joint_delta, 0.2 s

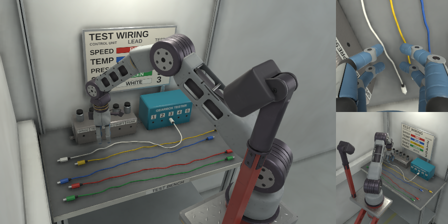R joints -25 52 81 -3 50 -131, 798 267 91, -2 -6 -100, -93 38 0, 27, tips 18 -22 147, 18 21 147, -18 21 147, -18 -22 147. Torso joints 535. Base. Camera -124 626 905, 67 -49 -56, -53 -84 10

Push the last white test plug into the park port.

R457543410507541438499t500500500i500500500m500500500r500500500 B500500500
